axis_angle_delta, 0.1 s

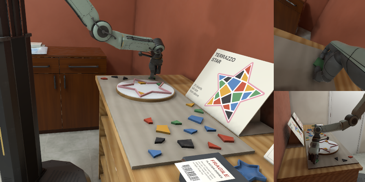R 583 400 13, 0 0 -100, 7 100 0, 21, tips 22 27 129, 23 82 131, 8 52 89, -13 49 79. Base. Camera 564 -989 409, -5 94 -34, 99 8 7

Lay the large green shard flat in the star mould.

position: 0.0 0.0 -0.1; gripper: 0.5; thumb: 0.0 0.4 -0.2; index: 0.0 -0.2 -0.2; middle: 0.0 0.0 -0.4; ring: 0.0 0.0 -0.4
